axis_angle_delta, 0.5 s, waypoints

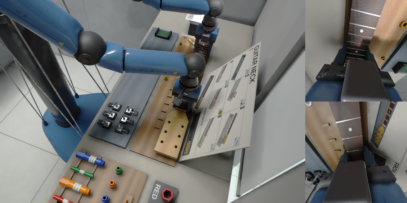R 607 -38 38, -1 0 -100, 100 -1 -1, 44. L 612 319 38, 0 1 -100, -100 1 0, 54. Base. Camera 631 -537 742, -16 55 -82, 94 33 3

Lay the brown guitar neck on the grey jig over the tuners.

right position: 0.0 0.0 2.1; gripper: 3.4
left position: -0.1 -0.1 2.2; rotation: 0.04 -0.83 -0.56 0.1; gripper: 4.4
base: 0.0 0.0 0.0
